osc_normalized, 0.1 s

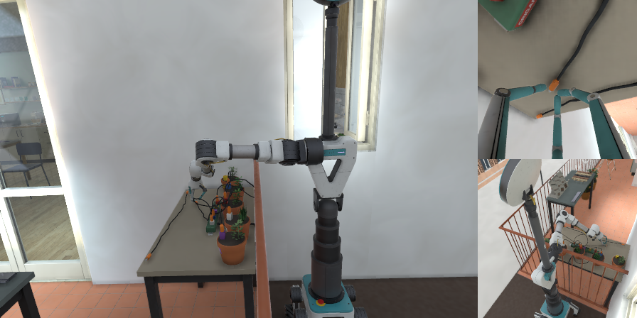R -297 -764 36, -45 -23 -86, 36 -93 6, 19, tips 0 -33 200, 6 3 200, -6 4 199. Base. Camera 1339 -369 746, -96 -6 -27, -4 100 -6

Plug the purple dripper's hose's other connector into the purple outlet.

[-0.001, 0.000, -0.027, -0.001, -0.002, -0.007, 0.80, 0.000, 0.000, 0.000, 0.000, 0.000, 0.000, 0.000, 0.000, 0.000, 0.000, 0.000, 0.000]
